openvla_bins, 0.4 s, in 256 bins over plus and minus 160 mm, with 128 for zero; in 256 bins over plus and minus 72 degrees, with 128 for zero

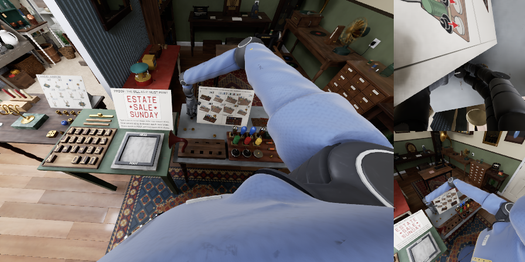R -30 -167 1169, 11 50 86, -45 80 -40, 20, tips 0 -22 177, 15 21 178, -15 21 178. Base. Head -20 54. Camera 890, 0 -58 -82

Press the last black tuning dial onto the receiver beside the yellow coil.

129 129 129 128 128 128 5 128 137 124 128 122 125 128 121 126 128 128 128 128 128
